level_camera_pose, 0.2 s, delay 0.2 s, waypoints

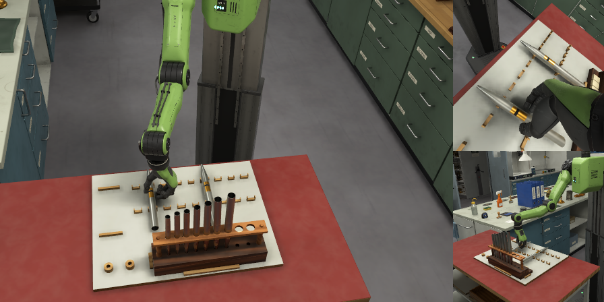R -156 1205 1078, -51 86 -10, 84 52 16, 30, tips 15 24 124, 24 69 125, 6 69 125, -10 40 66. Base. Camera 2167, 4 68 73, 100 -6 0
R461801520449586490584552516030t500500500i500500500m500500500r500500500 B500500500

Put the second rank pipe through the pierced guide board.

R460807519449586490584552515030r500500499
